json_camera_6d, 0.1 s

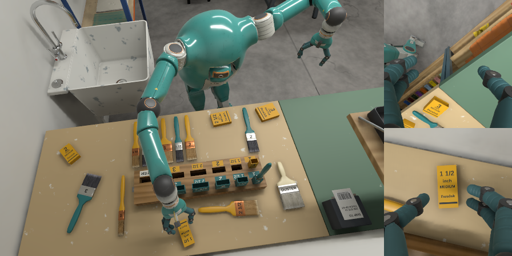R -42 378 846, 21 80 56, -93 35 -14, 57, tips 0 -37 145, 12 36 147, -12 36 147. L 607 -353 1105, 5 47 88, 80 51 -31, 92, tips 0 55 146, 12 -54 147, -12 -54 147. Base. Camera 1010, -5 -47 -88
{"right": {"position": [-0.042, 0.378, 0.846], "rotation": [0.309, 0.493, -0.813, -0.926, 0.349, -0.141], "gripper": 0.057, "thumb": [0.000, -0.037, 0.145], "index": [0.012, 0.036, 0.147], "middle": [-0.012, 0.036, 0.147]}, "left": {"position": [0.607, -0.353, 1.105], "rotation": [0.598, -0.722, 0.349, 0.800, 0.512, -0.312], "gripper": 0.092, "thumb": [0.000, 0.055, 0.146], "index": [0.012, -0.054, 0.147], "middle": [-0.012, -0.054, 0.147]}, "base": [0.000, 0.000, 0.000]}

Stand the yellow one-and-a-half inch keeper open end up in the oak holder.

{"right": {"position": [-0.043, 0.384, 0.853], "rotation": [0.317, 0.483, -0.817, -0.925, 0.346, -0.154], "gripper": 0.057, "thumb": [0.000, -0.038, 0.145], "index": [0.012, 0.036, 0.147], "middle": [-0.012, 0.036, 0.147]}, "left": {"position": [0.607, -0.353, 1.105], "rotation": [0.598, -0.722, 0.349, 0.800, 0.512, -0.312], "gripper": 0.093, "thumb": [0.000, 0.055, 0.145], "index": [0.012, -0.054, 0.147], "middle": [-0.012, -0.054, 0.147]}, "base": [0.000, 0.000, 0.000]}
